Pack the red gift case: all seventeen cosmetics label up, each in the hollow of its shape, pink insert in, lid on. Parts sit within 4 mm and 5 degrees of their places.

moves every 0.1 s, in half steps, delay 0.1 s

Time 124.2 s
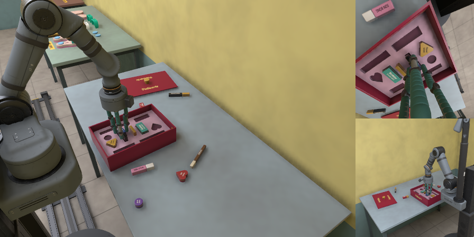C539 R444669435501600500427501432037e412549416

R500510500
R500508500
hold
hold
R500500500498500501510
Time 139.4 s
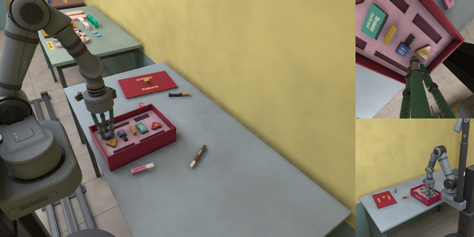C539 R430670433501600500540500408028e404545415

R500504500502498499500
R500502500
R500500500500500500500
hold
hold
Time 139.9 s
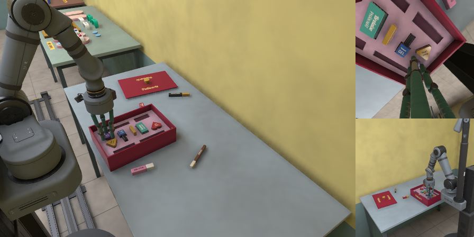C539 R430670433501600501541500409028e405546415

R500500500500500500510
hold
hold
hold
R500498500
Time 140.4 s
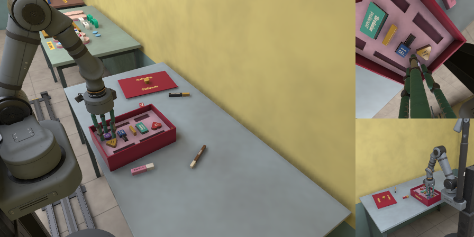C539 R430670433501600501541500409038e405546416

R500488500
R501474498
R508466493
R520464483
R547468461
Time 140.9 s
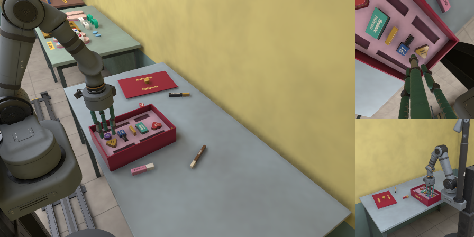C539 R431665432501600501541500409038e402543413

R573476438498502501505
R594484419499504502500
R601492413
R601498413500504500500
R592502419
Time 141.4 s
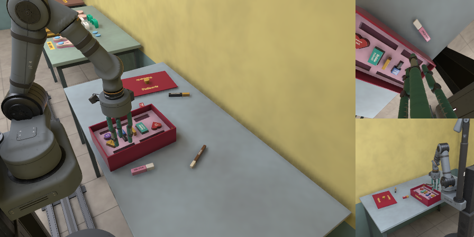C539 R450660415500600501539501408043e412542406

R576510433498502499500
R556522451
R535546471e548530487
R520566483
R506558494
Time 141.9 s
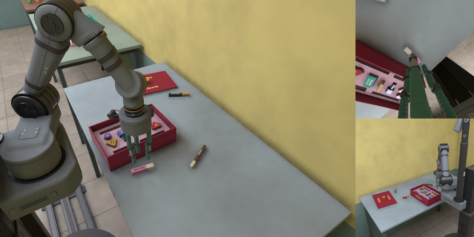C539 R468667399499600500538501407043e430547401

R502538499
R500518500
R500506500
hold
hold
hold
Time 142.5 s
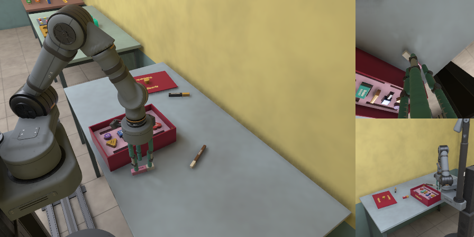C539 R469674398500600500538500407043e436552400

R500510500
R501522502
R501526502
R501524502
R500520500500502500500
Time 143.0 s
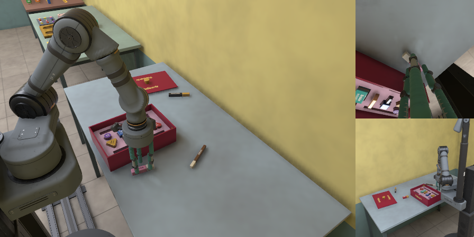C539 R469679398500600500538500407043e438554400

R500516500
hold
hold
hold
R500500500500500500484
hold
